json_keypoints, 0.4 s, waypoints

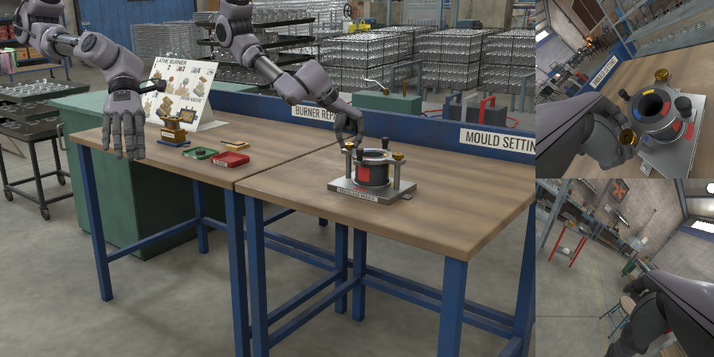R 282 -264 242, 26 -13 -96, 87 -40 30, 96, tips 15 -12 123, 26 105 124, 5 106 125, -16 106 122, -40 102 103. L 243 386 124, -1 0 -100, -37 -93 0, 20, tips 13 -30 124, 22 -66 125, 5 -64 124, -11 -40 62, -27 -38 56. Base. Camera 1282 -689 552, -75 57 -33, 61 79 -4
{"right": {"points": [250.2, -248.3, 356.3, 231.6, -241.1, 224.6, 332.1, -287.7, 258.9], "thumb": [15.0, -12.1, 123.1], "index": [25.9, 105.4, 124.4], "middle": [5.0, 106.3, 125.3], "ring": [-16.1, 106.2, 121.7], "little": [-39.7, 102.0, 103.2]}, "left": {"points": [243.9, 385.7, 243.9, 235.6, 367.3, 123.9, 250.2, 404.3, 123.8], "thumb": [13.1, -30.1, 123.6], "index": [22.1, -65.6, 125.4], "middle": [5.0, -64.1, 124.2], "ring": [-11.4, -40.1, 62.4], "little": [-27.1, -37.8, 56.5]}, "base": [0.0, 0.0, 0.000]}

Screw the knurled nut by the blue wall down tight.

{"right": {"points": [250.3, -248.0, 356.4, 231.8, -241.0, 224.6, 332.3, -287.6, 259.0]}, "left": {"points": [243.7, 386.6, 244.9, 232.0, 382.3, 124.9, 255.2, 390.8, 124.9], "thumb": [19.0, -54.8, 114.7], "index": [21.1, -49.4, 120.7], "middle": [5.0, -54.0, 120.3], "ring": [-11.4, -40.3, 58.2], "little": [-27.2, -37.8, 53.4]}, "base": [0.0, 0.2, 0.000]}
